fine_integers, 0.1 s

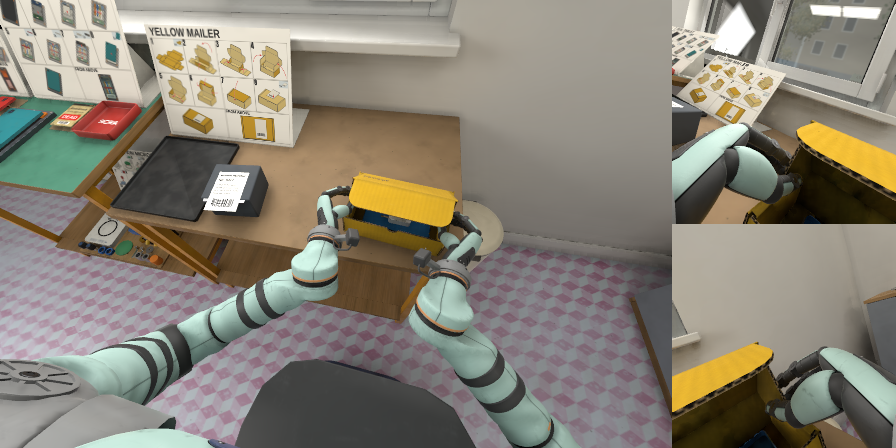R 503 -103 799, 86 38 -36, 45 -88 16, 5, tips 14 32 104, 20 53 107, 2 46 106. L 524 93 801, 77 -53 -35, -61 -78 -17, 2, tips 15 -34 103, 19 -50 106, 5 -47 108. Base. Head 14 45. Camera 197 20 1243, 49 17 -86, 24 -97 -6
50323,-10272,79950,-23741,-7215,-16984,537,1361,3154,10428,1989,5255,10658,181,4647,10575,52445,9253,80103,22217,-9175,16325,224,1533,-3361,10345,1921,-4953,10643,526,-4736,10758,0,0,0,2488,7817

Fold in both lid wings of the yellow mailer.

50452,-10124,79816,-23670,-7328,-16844,770,1361,3008,10428,1990,5403,10656,182,4898,10572,52493,8950,79741,22103,-9387,16009,0,1459,-4993,9684,1661,-3399,10005,440,-3502,10157,10,1,-1,2463,7817
